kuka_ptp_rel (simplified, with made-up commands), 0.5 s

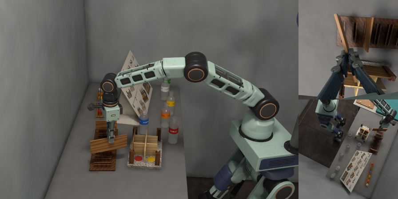R joints 3 55 -20 60 17 67 -29, 661 -139 155, 1 0 -100, 13 -99 0, 5. Torso joints 379. Base. Camera 805 1112 1110, -21 -83 -51, -97 22 4

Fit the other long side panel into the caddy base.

PTP_REL {A1 2.28, A2 -12.99, A3 3.45, A4 18.96, A5 -5.15, A6 -6.55, A7 -22.10}
GRIP(0.0)
